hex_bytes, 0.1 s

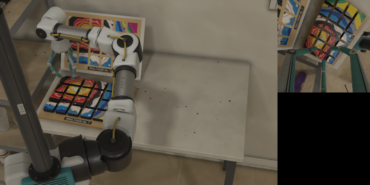R -384 1193 1350, 0 100 0, -28 0 -96, 57, tips 0 -35 199, 30 17 200, -30 17 200. Base. Camera 1356, -4 70 71, 100 6 0

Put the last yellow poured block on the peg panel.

82E866714800800800AD2800800800800800800800800800800800800
